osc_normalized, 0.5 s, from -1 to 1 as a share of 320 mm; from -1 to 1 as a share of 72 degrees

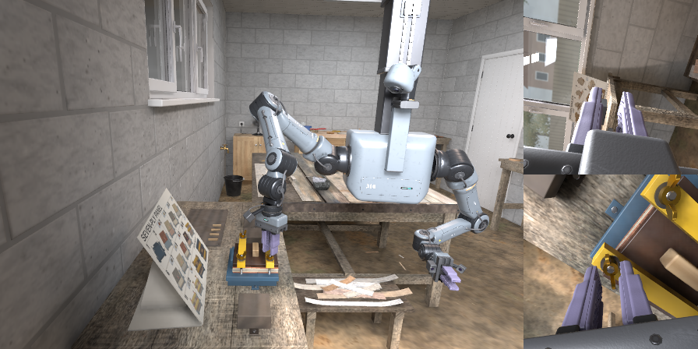R 405 -435 126, 0 0 -100, -56 -83 0, 22. L 327 171 19, 100 0 -1, -1 -1 -100, 20. Base. Camera 1318 -353 597, -96 -12 -24, -13 99 3

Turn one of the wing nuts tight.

[0.000, 0.000, -0.026, 0.000, 0.000, -0.062, 0.54, 0.000, 0.000, 0.000, 0.000, 0.000, 0.000, 0.57, 0.000, 0.000, 0.000]
